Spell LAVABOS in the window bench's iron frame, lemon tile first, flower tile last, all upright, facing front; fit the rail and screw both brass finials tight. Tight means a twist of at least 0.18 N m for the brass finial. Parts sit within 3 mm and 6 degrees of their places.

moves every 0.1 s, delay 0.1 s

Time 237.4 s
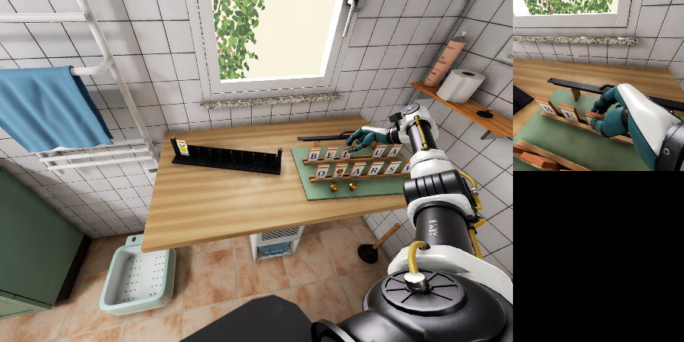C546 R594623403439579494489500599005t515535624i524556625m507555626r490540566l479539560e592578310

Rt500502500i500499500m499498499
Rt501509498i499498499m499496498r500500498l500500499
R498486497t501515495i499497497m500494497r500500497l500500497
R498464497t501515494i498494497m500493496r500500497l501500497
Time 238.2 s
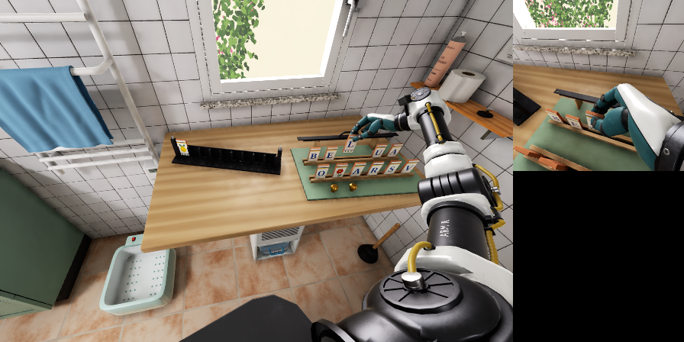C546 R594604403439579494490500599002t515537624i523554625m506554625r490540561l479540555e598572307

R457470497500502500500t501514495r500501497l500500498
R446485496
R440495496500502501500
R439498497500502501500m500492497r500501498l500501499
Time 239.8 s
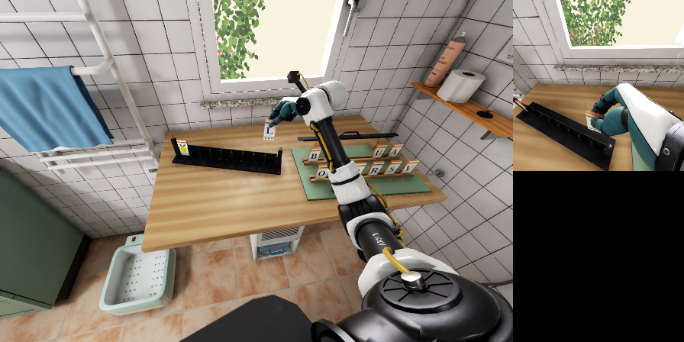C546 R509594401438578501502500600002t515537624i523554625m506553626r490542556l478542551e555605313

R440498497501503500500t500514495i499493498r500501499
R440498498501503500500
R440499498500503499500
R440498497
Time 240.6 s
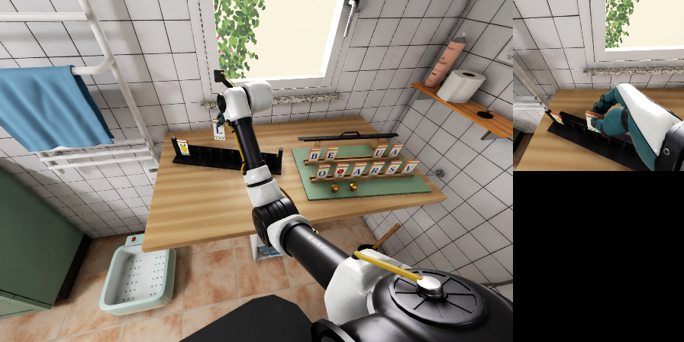C546 R464594400439579505509500600002t515537624i523554626m506554626r490543556l478542551e507603308

R443502499500503500500
R451510501
R466521504501502500500
R484531507
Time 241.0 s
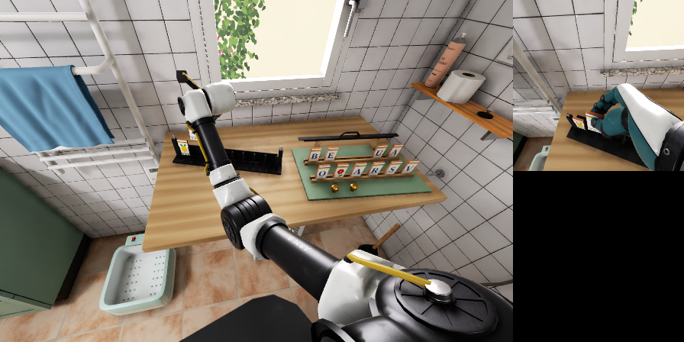C546 R444597400439579507511500599002t515537624i523554626m506554626r490543556l478542551e496597305

R498529507
R502516504
hold
hold
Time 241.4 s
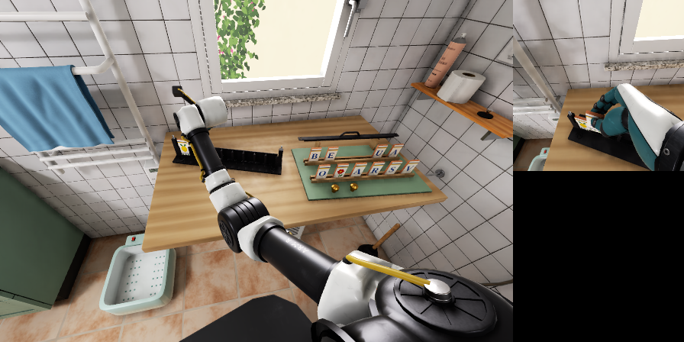C546 R442606402439579508512500599002t515537624i523554626m506554626r490543556l478542551e497599304

hold
Rt499513495
hold
R501498499
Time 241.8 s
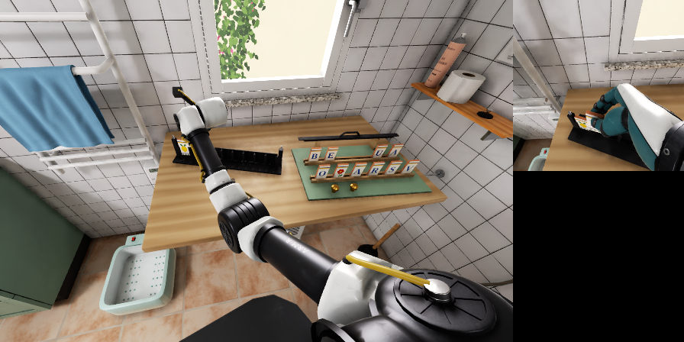C546 R442606402439579508512500599002t514537624i523554626m506554626r490543556l478542551e497599304

R502498500
hold
hold
hold
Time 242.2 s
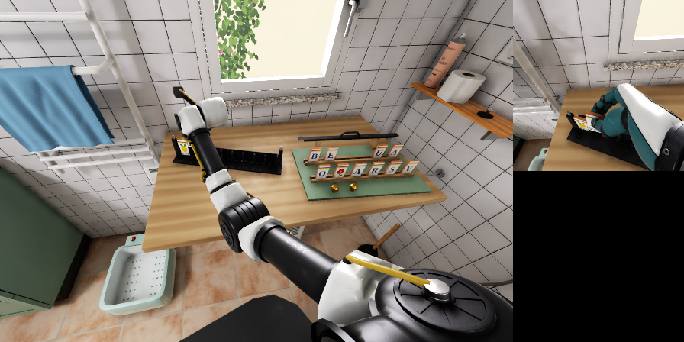C546 R443606403439579508512500599002t514536624i523554625m506554626r490543556l478542551e497599305

R499499499
R498500500502501499500
R498501501503502498500
R497502501504503498500
R497503501504503498500
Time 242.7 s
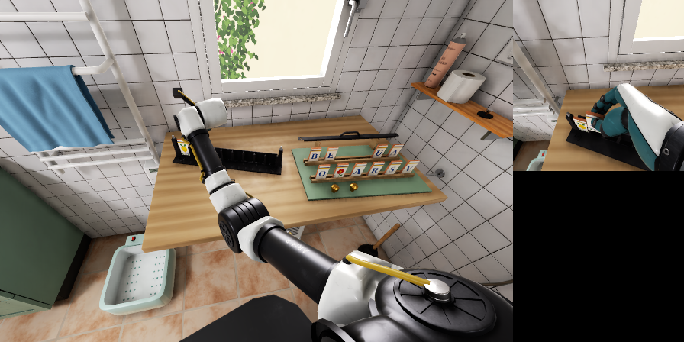C546 R442607403440579511514497599002t514536624i523554625m506554626r490543556l478542551e496599304

R498503501
R499503501
R500503501
R500503500
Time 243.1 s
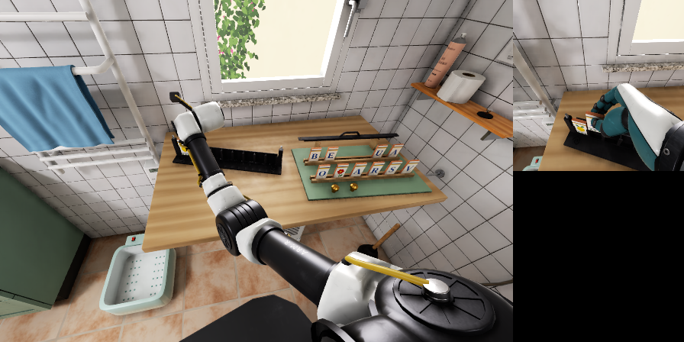C546 R442609405441580514516494599002t514536624i523554625m506554626r490543556l478542551e496599303

R500503499
R500503498
hold
hold
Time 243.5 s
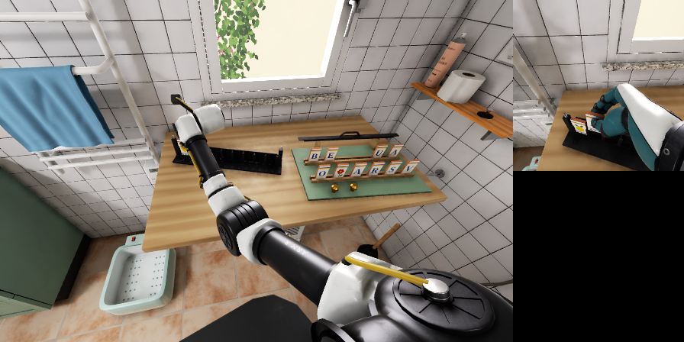C546 R442611405441580514516494599002t514536624i523554625m506554626r490543556l478542551e496600303

hold
R499514498
R499528498
R500531498
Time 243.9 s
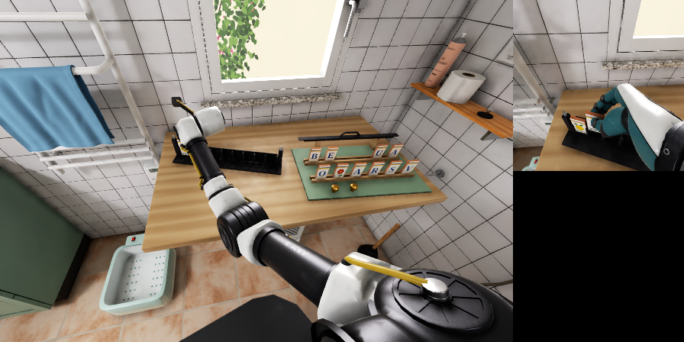C546 R442616405442580514516495599002t514536624i523554625m506554626r490543556l478542551e497601302

R500517499
R500507499
hold
hold
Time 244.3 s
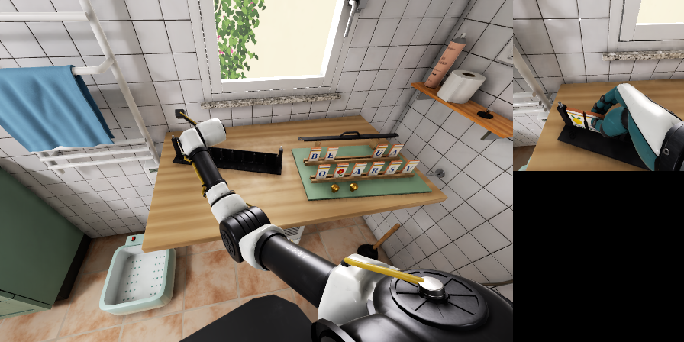C546 R442621405441580514516494599002t514536624i523554625m506554626r490543556l478542551e497603301

Rt500510497i499495498m500493497
R500498499t500503499i500498499m500498499
Rt500499500i500501500m500501500
Rt500497500i500503500m500503500
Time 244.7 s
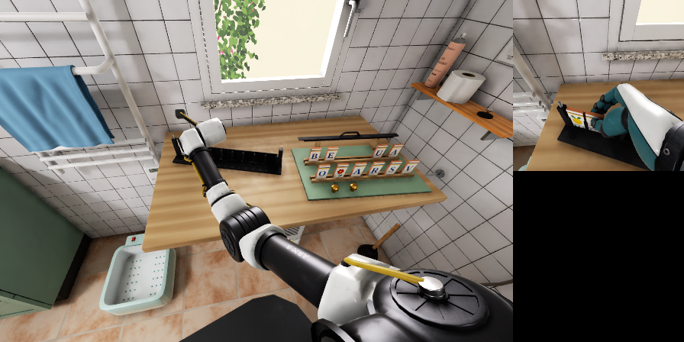C546 R442621405441580514516494599004t515535624i524554625m506554626r490543556l478542551e498603301

R499498498t500496500i500505500m500505500
hold
R499497498t500499500i500504500m500505500r500498502l500499502
Rt500501500r500499503l500499503
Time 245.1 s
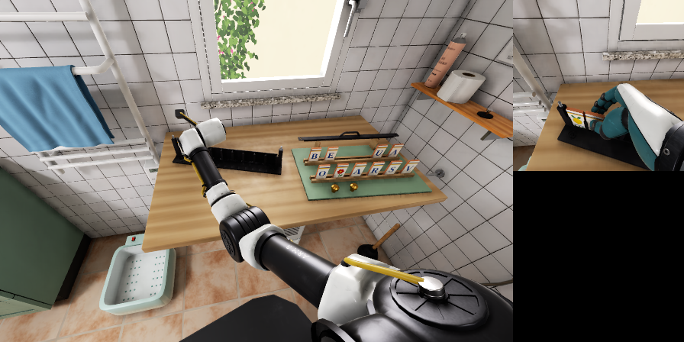C546 R442621405441580514516494599013t514532624i524559625m506559626r490542556l478541551e497603301

Rm500502499r500500505l501497504
Rr500499506l501499505
Rr500499503
Rr500500502l500500503
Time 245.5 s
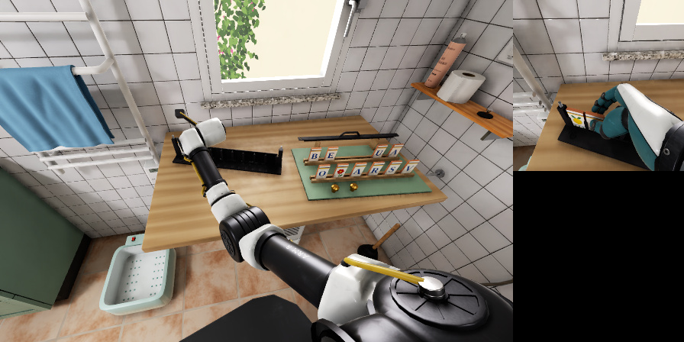C546 R442621405441580514516494599013t514533624i523561625m506561625r490541562l479539557e497603301

Rr500500502
Rl500500502
Rr500500502
R501486498t501497500i500504500m500503500r500500502l501500501
R503465498
R515456498501499500500
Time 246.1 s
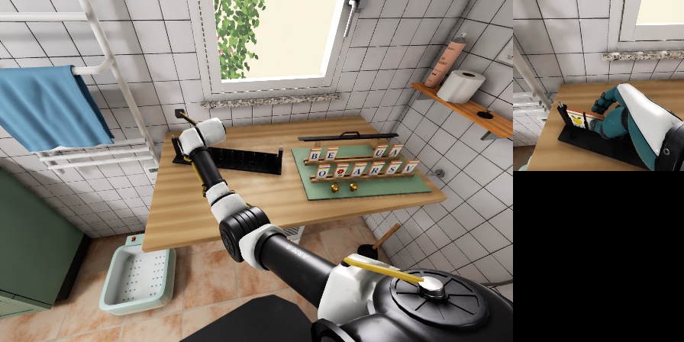C546 R442618405441580514516494599016t515531624i523562625m506563625r490541565l479539560e497602302

R533467497500497499500
R550485497499495498500t500499500
R558494497499494499500
R559497497499494499500
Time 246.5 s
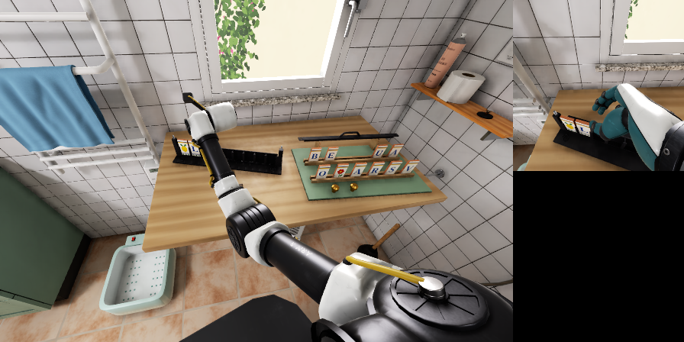C546 R456608404442580512512494599020t515530624i523564625m506564625r490541566l479539560e506606305

R559498496499495499500
R558497496499495498500
R558498496499494499500
R558498497499494499500
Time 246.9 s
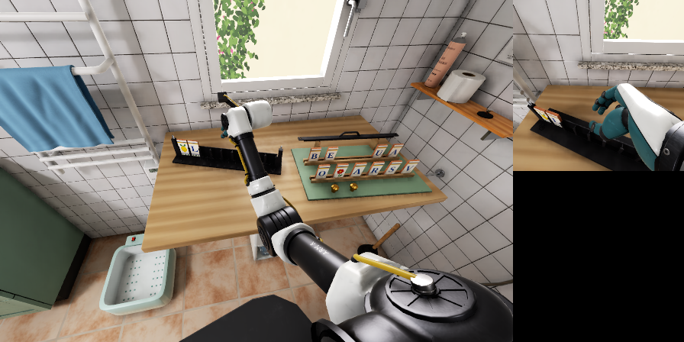C546 R478608403442581507505495600020t515529624i523564625m506564625r490541566l479539560e526611308

R559498497499494499500
R559497497499495499500
R559498496499495499500
R559498496499495499500
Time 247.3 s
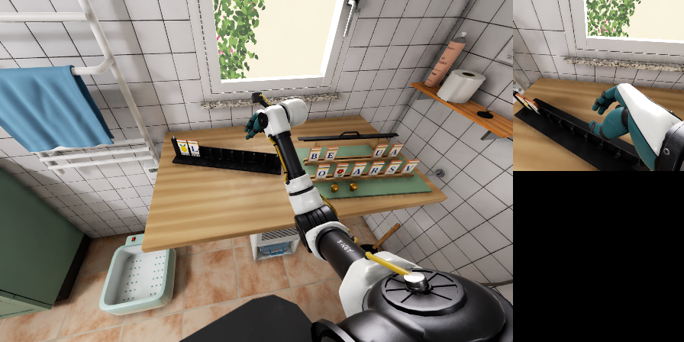C546 R500608403443582502498496600020t515529624i523564625m506564625r490541566l479539560e551610310

R558498496500494499500
R558497497500494499500
R558497497499494499500
R558497497499495499500
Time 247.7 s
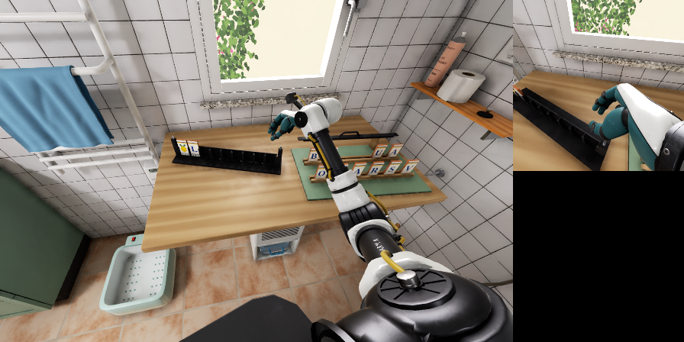C546 R523608402444583497490497599020t515529624i523564625m506564625r490541566l479539560e576602308

R558498496499495499500
R558498496499495499500
R558498496499495499500
R558497497499495499500
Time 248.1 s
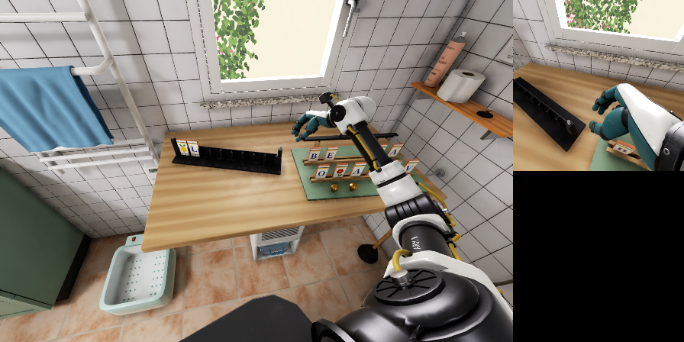C546 R545608401446584492483499599020t515529624i523564625m506564625r490541566l479539560e594588304

R558497497500494498500
R559498496499494498500
R558498496499495499500
R547498496499496499500
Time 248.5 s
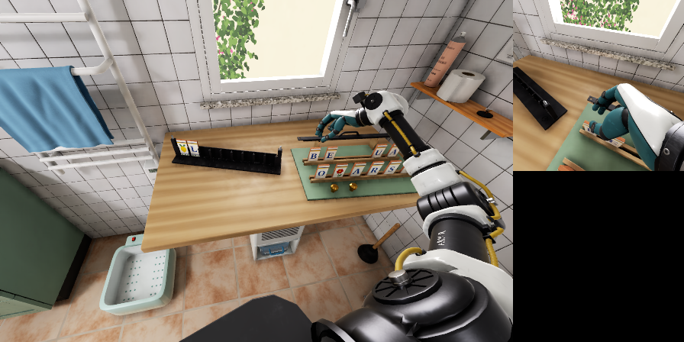C546 R568608401448585487476500597020t515529624i523564625m506564625r490541566l479539560e599578304

R525498497
hold
hold
hold
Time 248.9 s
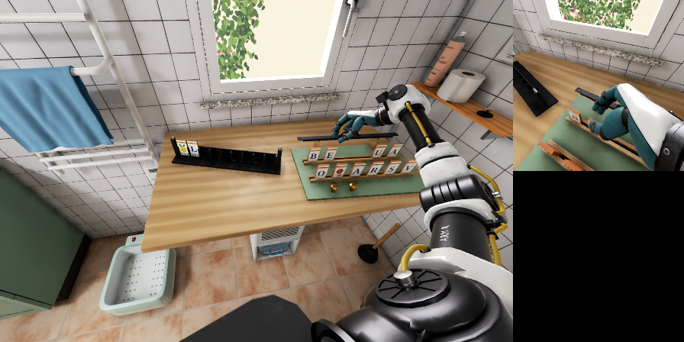C546 R577608400449585486473500596020t515529624i523564625m506564625r490541566l479539560e598577305

hold
hold
R499499498
hold
hold
